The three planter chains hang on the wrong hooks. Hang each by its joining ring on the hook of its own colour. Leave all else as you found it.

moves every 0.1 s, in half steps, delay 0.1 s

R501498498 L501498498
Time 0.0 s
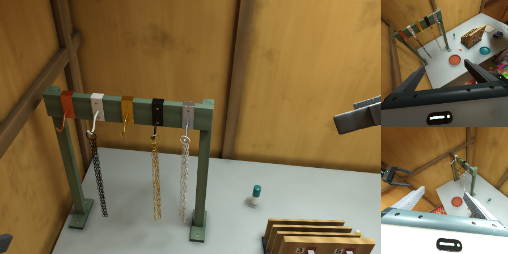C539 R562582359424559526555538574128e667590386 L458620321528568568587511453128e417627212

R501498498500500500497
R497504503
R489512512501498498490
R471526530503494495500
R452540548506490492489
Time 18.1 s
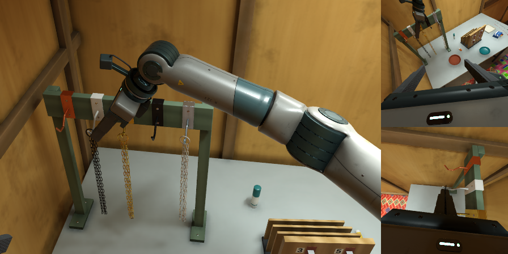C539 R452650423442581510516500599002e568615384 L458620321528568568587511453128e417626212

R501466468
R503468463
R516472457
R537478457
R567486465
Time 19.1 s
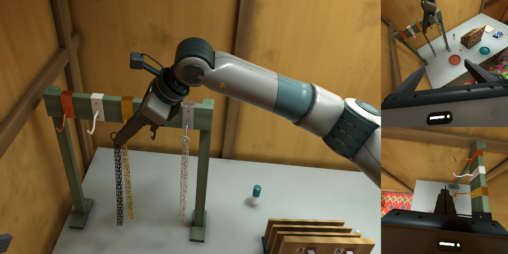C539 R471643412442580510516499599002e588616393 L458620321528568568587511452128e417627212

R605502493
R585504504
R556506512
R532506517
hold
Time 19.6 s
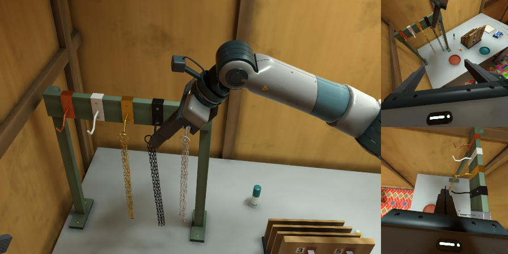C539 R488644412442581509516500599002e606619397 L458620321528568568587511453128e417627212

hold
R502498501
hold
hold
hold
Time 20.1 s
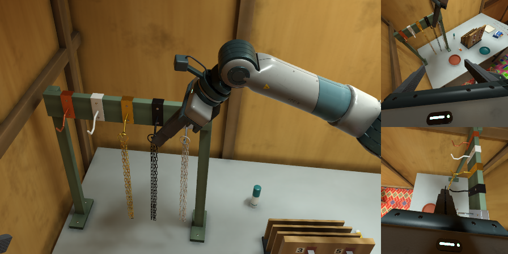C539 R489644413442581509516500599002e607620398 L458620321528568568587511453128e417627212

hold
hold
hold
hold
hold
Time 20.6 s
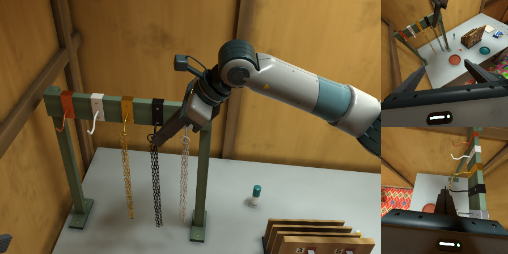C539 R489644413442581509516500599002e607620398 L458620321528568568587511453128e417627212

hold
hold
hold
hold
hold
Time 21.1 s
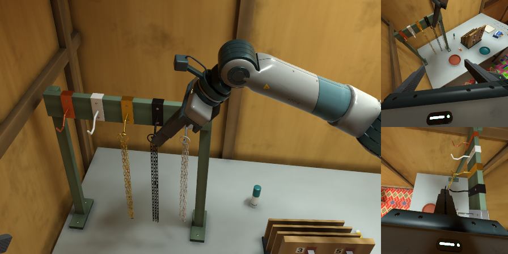C539 R489644413442581509516500599002e607620398 L458620321528568568587511453128e417627212

hold
hold
hold
hold
hold
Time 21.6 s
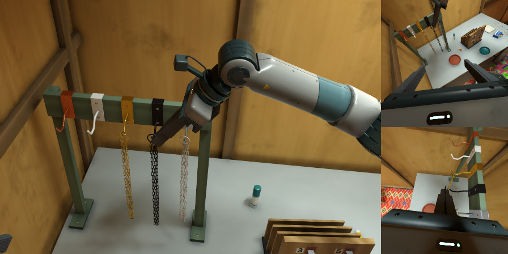C539 R489644413442581509516500599002e607620398 L458620321528568568587511453128e417627212

hold
hold
hold
hold
hold
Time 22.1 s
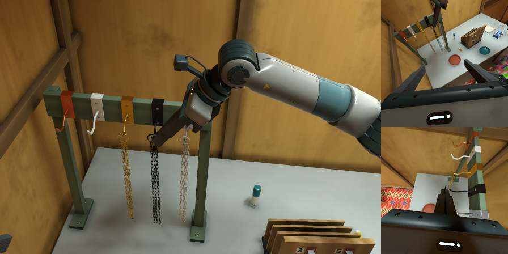C539 R489644413442581509516500599002e607620398 L458620321528568568587511453128e417627212

hold
hold
hold
hold
hold
hold
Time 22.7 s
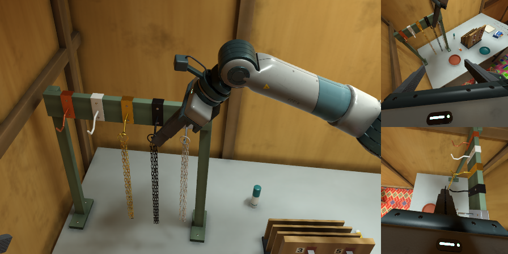C539 R489644413442581509516500599002e607620398 L458620321528568568587511453128e417627212

hold
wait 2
R504500507
R504504513502500501500
R506512519
R505518524
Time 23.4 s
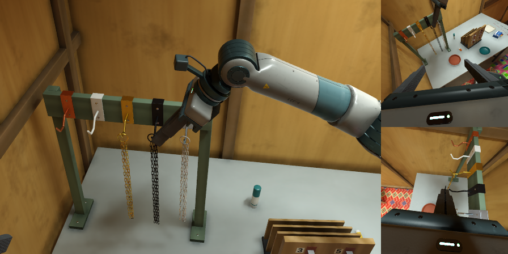C539 R489644414442581509516500599002e607620398 L458620321528568568587511453128e417627212

R505522524
R505526524
R506528521
R506528521
R506524519
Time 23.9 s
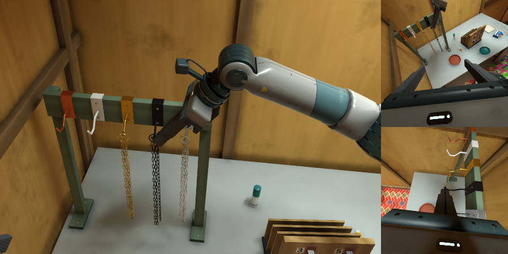C539 R489649418442581510516499599002e608622397 L458620321528568568587511453128e417627212

R503522518
R501518516
R500514515
R501508510
R502502506500500500526
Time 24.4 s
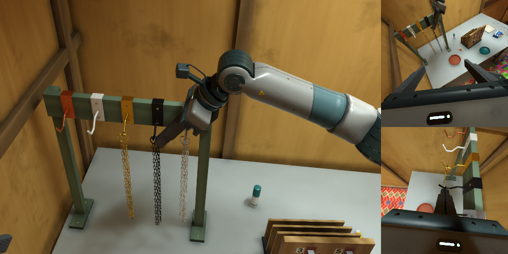C539 R489654422442581510516499599002e608625397 L458620321528568568587511453128e417627212

hold
hold
hold
hold
hold
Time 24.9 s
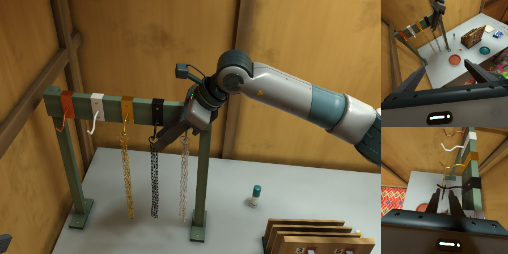C539 R489654423442581510516499599028e608625397 L458620321528568568587511453128e417627212

hold
hold
hold
R508490498
R515480495
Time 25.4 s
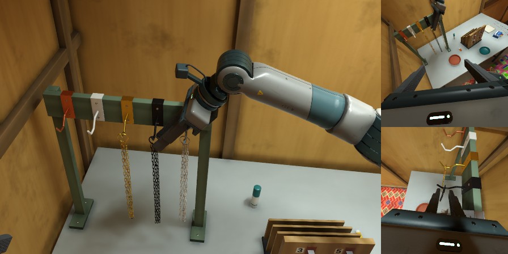C539 R489654423442581510516499599028e608625397 L458620321528568568587511453128e417627212

R530460495
R544444493
R558430491
R568426490
R584436487
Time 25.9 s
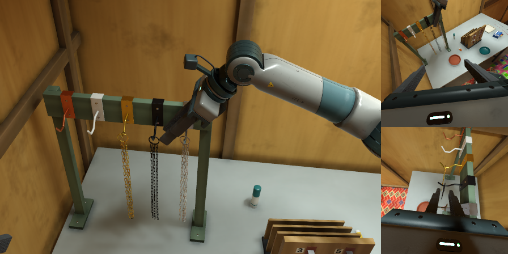C539 R493649423442581510516499599028e612621398 L458620321528568568587511453128e417627212

R598454487
R605474487
R601488488
R580498488498500499500
R558500491
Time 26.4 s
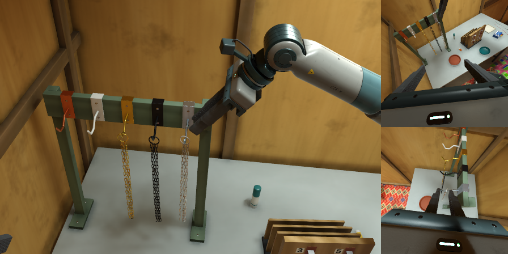C539 R512638420441580510516499599028e628618398 L458620321528568568587511453128e417627212

R532500495
hold
hold
R503498497
hold
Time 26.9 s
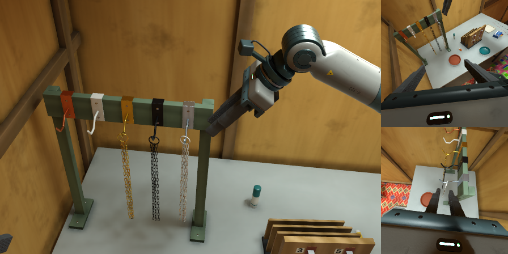C539 R519639419442581509516500599028e635619398 L458620321528568568587511453128e417627212

hold
hold
R498506501
R491516505
R478534511
R469548514
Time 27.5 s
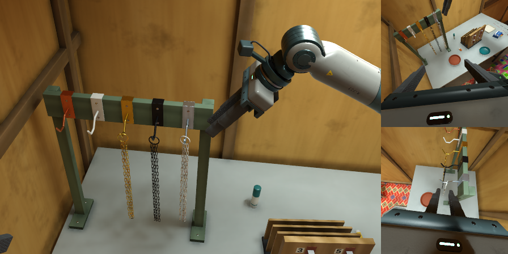C539 R519639419442581509516500599028e634619398 L458620321528568568587511453128e417627212

R462556514
R462558514
R465550509
R471542507
R478532503
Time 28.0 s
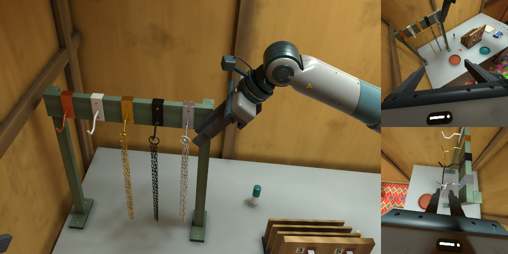C539 R512650422442581509516500599028e629624398 L458620321528568568587511453128e417627212

R484524501
R492514500
hold
hold
R501498498500498500491
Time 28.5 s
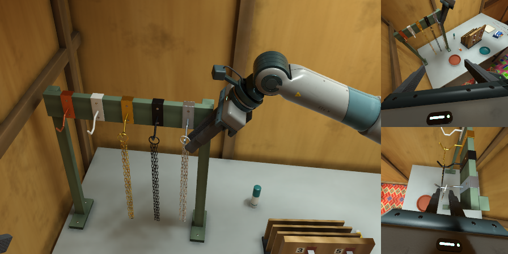C539 R508655423442581509516500599028e626627398 L458620321528568568587511453128e417627212

hold
hold
hold
hold
R504498499501500502491
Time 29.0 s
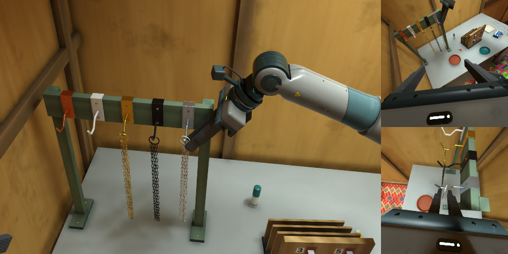C539 R508655423442581509515500599019e626627398 L458620321528568568587511453128e417627212

hold
hold
hold
hold
R502498499500502500490
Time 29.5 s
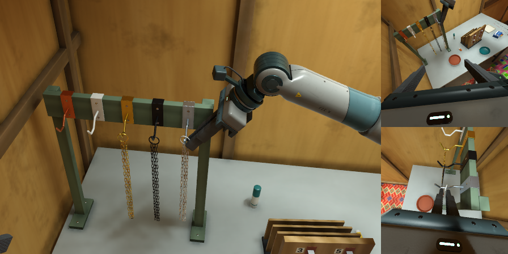C539 R508655423442581509515500599009e626627398 L458620321528568568587511453128e417627212

hold
hold
hold
hold
hold
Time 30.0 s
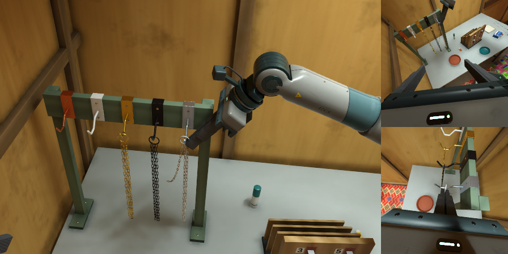C539 R508655423442581509516500599002e626627398 L458620321528568568587511453128e417627212

hold
hold
R503498497
R503496491
R504494486
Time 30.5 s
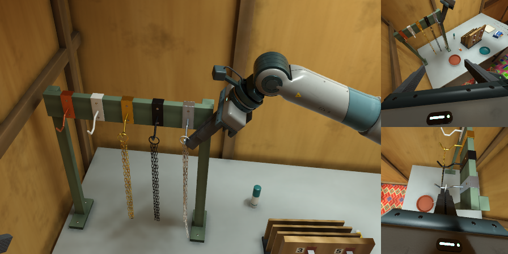C539 R508655423442581509516500599002e626627398 L458620321528568568587511453128e417627212

R502490480
R504486478
R503480476
R503476476
R501470477
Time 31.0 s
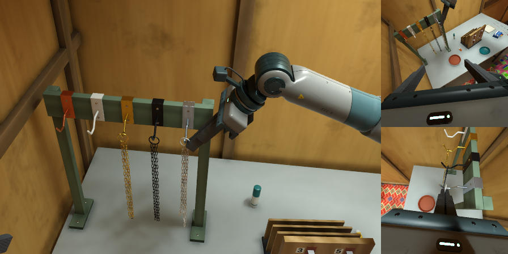C539 R508653419442581510516500599002e627627398 L458620321528568568587511453128e417627212

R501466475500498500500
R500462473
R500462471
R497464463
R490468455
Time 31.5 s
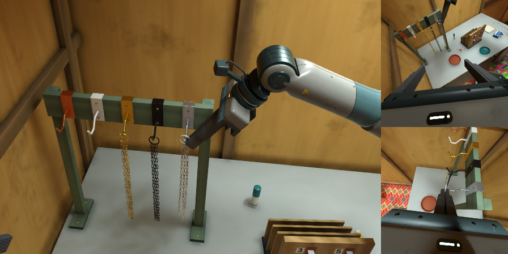C539 R508647415442581509515500599002e626624398 L458620321528568568587511453128e417627212

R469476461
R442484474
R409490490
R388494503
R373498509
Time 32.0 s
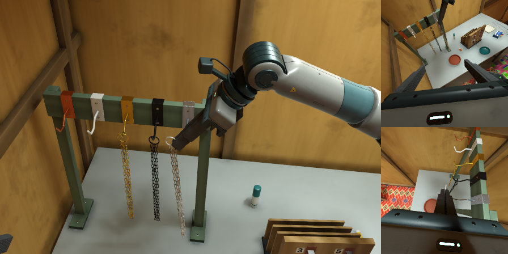C539 R500643409442581509515500599001e618621398 L458620321528568568587511453128e417627212

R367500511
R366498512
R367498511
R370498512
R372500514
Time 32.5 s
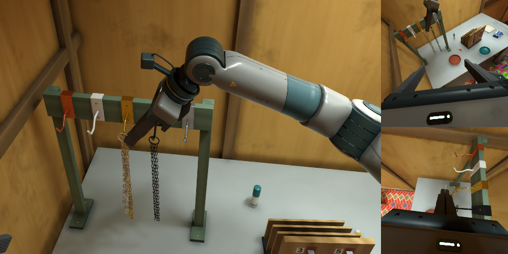C539 R471643412442581508515501599001e592618394 L458620321528568568587511453128e417627212

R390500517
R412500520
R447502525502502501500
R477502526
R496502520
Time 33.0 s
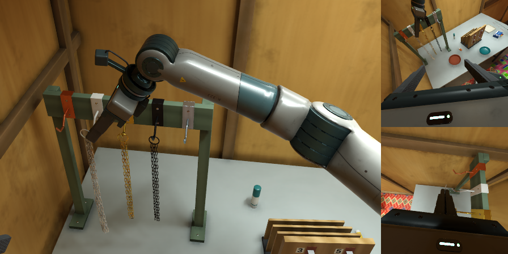C539 R452644415442581508515501599001e570613385 L458620321528568568587511453128e417626212

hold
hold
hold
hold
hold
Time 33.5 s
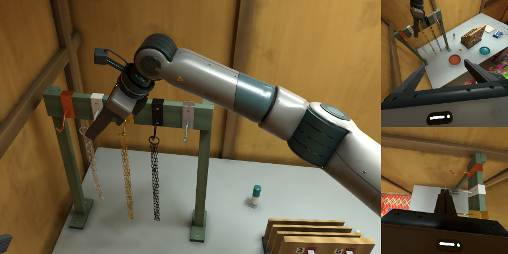C539 R451644417442581509515500599001e568613385 L458620321528568568587511453128e417627212

hold
hold
hold
hold
R507502504
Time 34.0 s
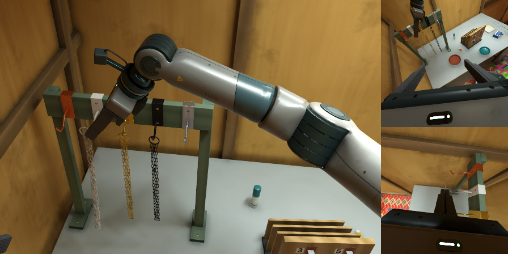C539 R451644417442581509515500599001e568613385 L458620321528568568587511453128e417627212

R508506512
R510514520
R509518522
R509522522
R508524520
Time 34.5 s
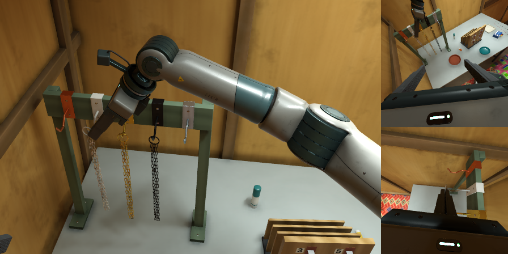C539 R452647421442581509515500599001e568614385 L458620321528568568587511453128e417627212

R506526521
R506526519
R506526519
R505524517
R503518518
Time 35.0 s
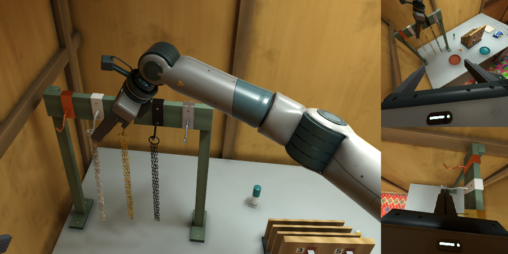C539 R452652425442581509515500599001e568616384 L458620321528568568587511453128e417627212

R503512516
R501506510
R501502504500502500526
hold
R504500499
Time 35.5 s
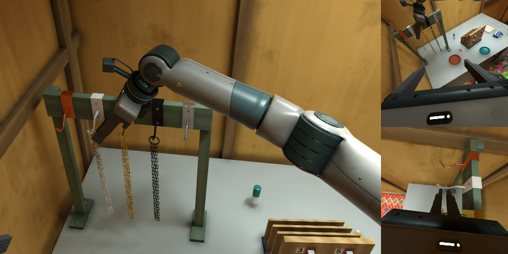C539 R452655427442581509516500599026e566617383 L458620321528568568587511453128e417626212

hold
hold
hold
hold
hold
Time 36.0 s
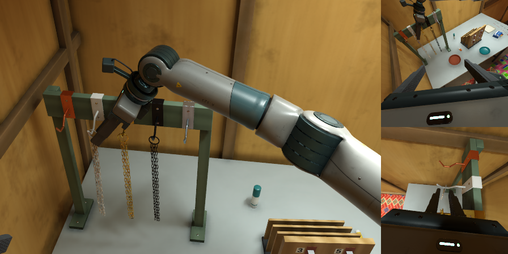C539 R452655427442581509516500599027e566617383 L458620321528568568587511453128e417627212

hold
R506496498
hold
R506496498
hold
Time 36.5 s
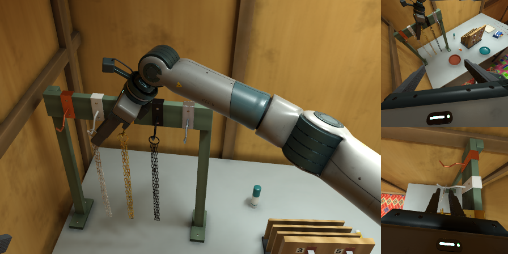C539 R452655427442581509516500599027e566617383 L458620321528568568587511453128e417627212

hold
hold
hold
R506496498
R511488497
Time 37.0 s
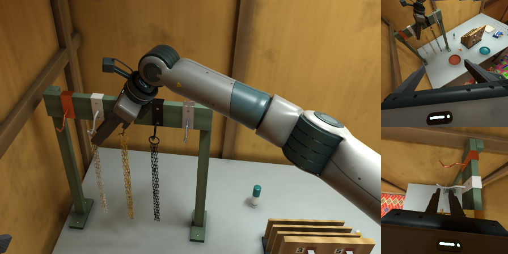C539 R452655427442581509516500599027e566617383 L458620321528568568587511453128e417627212

R522474496
R538452493
R553430490501500502511
R561416475
R561410459500498500528
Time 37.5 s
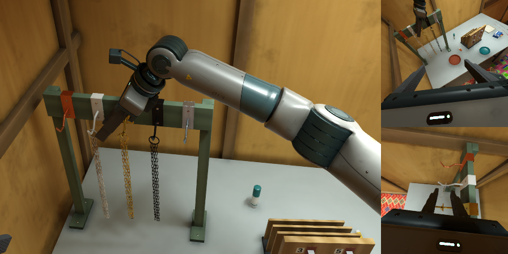C539 R457647426442581510516500599038e572615386 L458620321528568568587511453128e417627212

R549414429
R537422401499498498525
R524436386
R518444388500500500508
R514458408
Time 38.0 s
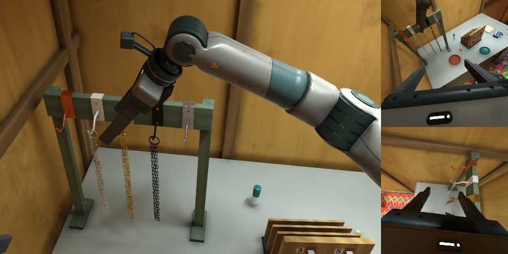C539 R465633413442581510516499599091e582609391 L458620321528568568587511453128e417627212

R511470434
R509484462
hold
R503496491
hold
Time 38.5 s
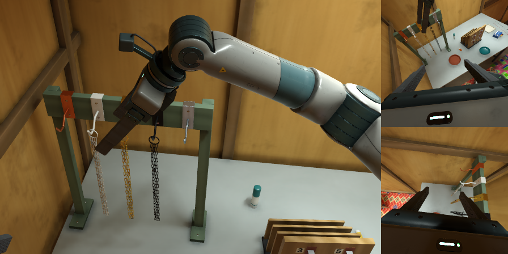C539 R466628400442581510516499599100e584607392 L458620321528568568587511453128e417627212

hold
hold
hold
hold
hold
hold
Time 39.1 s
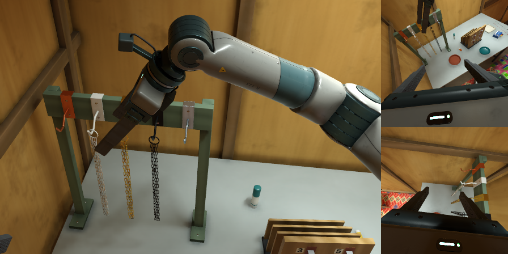C539 R466627400442581510516499599100e584607392 L458620321528568568587511453128e417627212

hold
hold
hold
hold
hold
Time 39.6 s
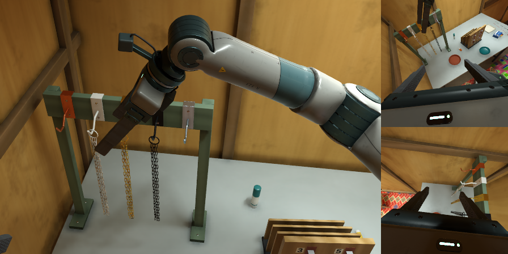C539 R466627400442581510516499599100e584607392 L458620321528568568587511453128e417627212

hold
hold
hold
hold
hold
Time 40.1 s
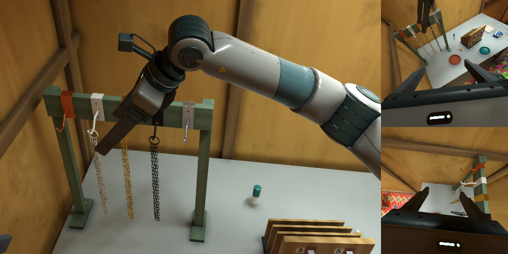C539 R466627400442581510516499599100e584607392 L458620321528568568587511453128e417627212

done
